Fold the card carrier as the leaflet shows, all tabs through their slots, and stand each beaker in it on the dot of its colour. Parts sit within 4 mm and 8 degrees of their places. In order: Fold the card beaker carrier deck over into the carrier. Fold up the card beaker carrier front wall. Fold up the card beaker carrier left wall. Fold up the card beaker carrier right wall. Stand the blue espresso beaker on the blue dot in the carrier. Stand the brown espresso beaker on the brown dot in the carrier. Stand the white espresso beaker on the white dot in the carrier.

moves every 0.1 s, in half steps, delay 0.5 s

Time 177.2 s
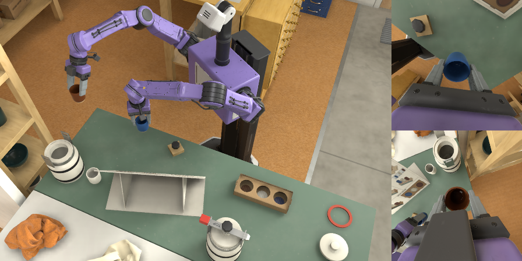C554 R374784511477590464415500553056e439757593 L438830502500600500401500486056e515754477

hold
B500500504
B499500512
B499500521
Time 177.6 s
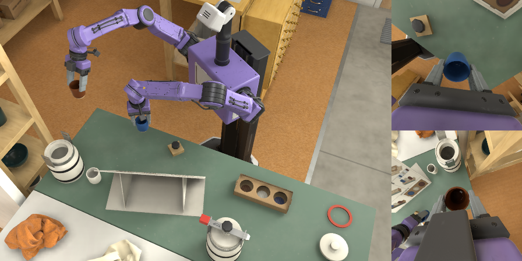C554 R375781512477590464415500553056e440756592 L438830502500600500401500486056e515754477

R505502496 L503500497 B498500530
B498500537
B497500545
B497500552
R503500500 L502502499 B497500559
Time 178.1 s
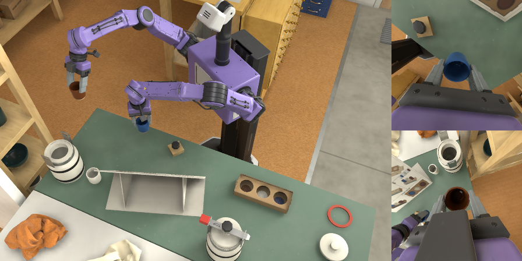C554 R376782507479590463414500550056e439756590 L440830500500600500401500483056e518754476

B496500565
R503500497 L503502497 B496500570
B496500574
B495500578
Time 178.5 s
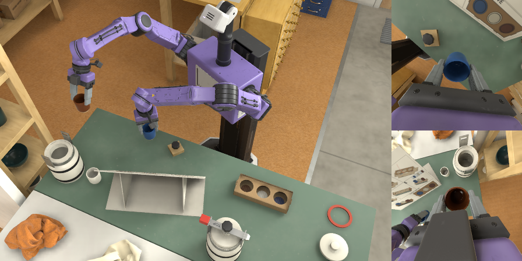C554 R386782487483590461408500539056e438756577 L450830488500600500404500471056e530754475

B495500581
R503500503 B495500583
B495500584
B495500585
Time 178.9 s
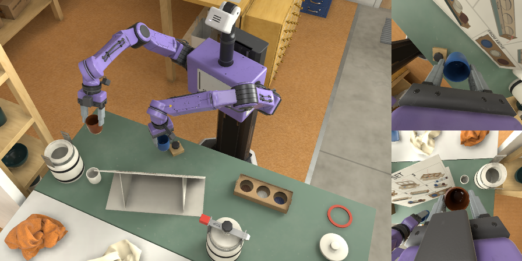C554 R403782462491590458402500522056e438756562 L466830474500600500411500454056e544754475

R501500502 B495500585
B495500583
B495500580
B495500576
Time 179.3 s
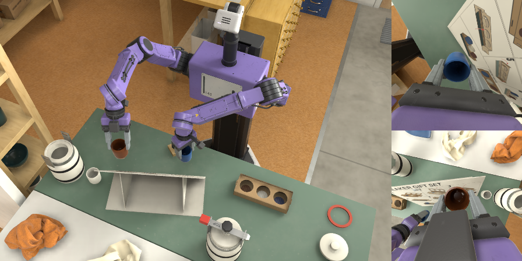C554 R437782430502591458400500495056e444756534 L494830459500600500427500432056e572754482

B495500572
B496500568
B496500562
R498502501 B496500555
